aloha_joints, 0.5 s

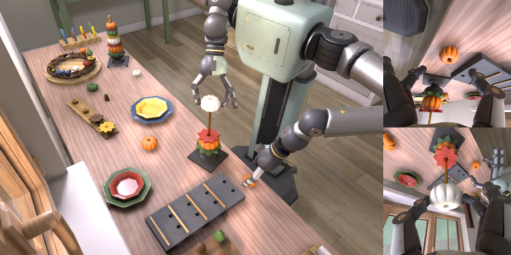R joints 123 21 -93 126 -67 3 68, 449 49 275, 37 31 -87, -67 74 -2, 60, tips 0 -41 145, 23 78 145, 0 37 147, -23 78 145. L joints 89 76 -100 130 -57 0 -16, 423 236 62, 16 -40 -91, 93 38 0, 86, tips 0 53 145, 23 -103 129, 0 -50 147, -23 -102 129. Torso joints 662. Base. Camera 977 560 839, -48 -55 -68, -75 66 -1
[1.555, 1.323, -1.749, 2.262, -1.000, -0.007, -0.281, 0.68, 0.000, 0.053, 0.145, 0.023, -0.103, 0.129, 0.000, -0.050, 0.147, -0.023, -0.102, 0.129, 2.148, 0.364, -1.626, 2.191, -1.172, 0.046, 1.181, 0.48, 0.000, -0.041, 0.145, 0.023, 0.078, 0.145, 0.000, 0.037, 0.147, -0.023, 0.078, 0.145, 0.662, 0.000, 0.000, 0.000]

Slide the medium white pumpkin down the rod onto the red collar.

[1.553, 1.322, -1.750, 2.261, -0.997, -0.009, -0.283, 0.68, 0.000, 0.053, 0.145, 0.023, -0.103, 0.129, 0.000, -0.050, 0.147, -0.023, -0.103, 0.129, 2.069, 0.345, -1.699, 2.221, -1.133, -0.086, 1.185, 0.36, 0.000, -0.032, 0.144, 0.023, 0.078, 0.145, 0.000, 0.024, 0.145, -0.023, 0.078, 0.145, 0.663, 0.000, 0.000, 0.000]
